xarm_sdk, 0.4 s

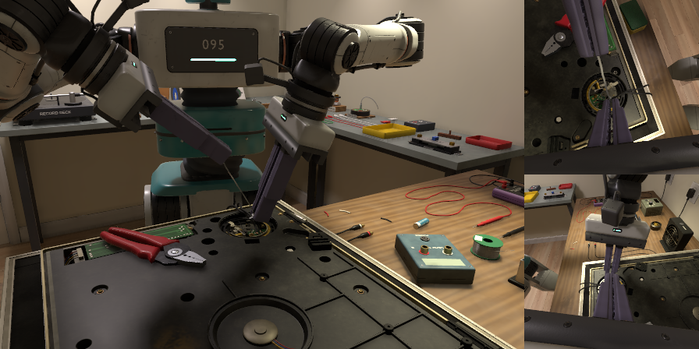R 538 -39 262, -19 75 -64, 98 10 -18, 1. L 511 28 155, -13 -31 -94, -98 -10 17, 5. Base. Camera 1041 -98 401, -92 22 -32, 23 97 1
right.set_servo_cartesian([538.2, -38.9, 261.7, -164.6, -48.6, 84.0])
right.set_gripper_position(5)
left.set_servo_cartesian([511.5, 28.4, 154.8, 169.9, -16.9, -81.4])
left.set_gripper_position(31)
base.move(0.0, 0.0, 0.0)

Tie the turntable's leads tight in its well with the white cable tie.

right.set_servo_cartesian([539.1, -39.3, 261.0, -164.4, -48.5, 83.5])
right.set_gripper_position(131)
left.set_servo_cartesian([511.1, 27.6, 155.0, 169.9, -17.0, -81.4])
left.set_gripper_position(131)
base.move(-0.2, 0.0, 0.0)
